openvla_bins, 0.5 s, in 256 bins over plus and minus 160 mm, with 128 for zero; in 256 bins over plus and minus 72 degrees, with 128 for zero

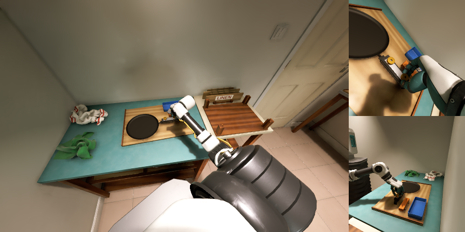R 3 2 837, 0 67 74, -52 -63 58, 17, tips 16 31 124, 23 63 125, 6 62 124, -10 42 56, -22 42 51. Base. Head -38 47. Camera 1493, 1 -67 -74

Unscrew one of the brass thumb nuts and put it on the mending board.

128 128 128 129 69 62 6 128 128 128 128 128 128 128 128 128 128 128 128 128 128 128 128 128 128 128 128
